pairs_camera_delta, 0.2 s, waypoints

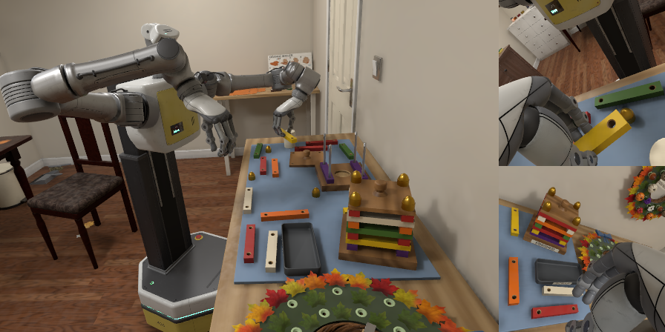R -75 -49 835, 9 90 42, 78 20 -59, 30, tips 15 27 134, 25 74 136, 7 73 136, -11 75 132. L 147 -144 1348, 9 90 42, 95 -20 24, 19, tips 15 -31 134, 25 -67 135, 7 -66 135, -11 -65 132. Base. Camera 558, -8 -91 -42

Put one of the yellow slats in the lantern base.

R: position x=+0 y=+0 z=+0 grip=-1 thumb thumb_x=+0 thumb_y=+0 thumb_z=+0 index index_x=+0 index_y=-1 index_z=+0 | L: position x=+5 y=-6 z=-17 rotation rx=-1.2 ry=-8.7 rz=-3.8 grip=-15 thumb thumb_x=+2 thumb_y=-21 thumb_z=-6 index index_x=-2 index_y=+11 index_z=-4 middle middle_x=+0 middle_y=+7 middle_z=-2 ring ring_x=+0 ring_y=+4 ring_z=-1 | base forward=+0 left=+0 turn_left=+0.0
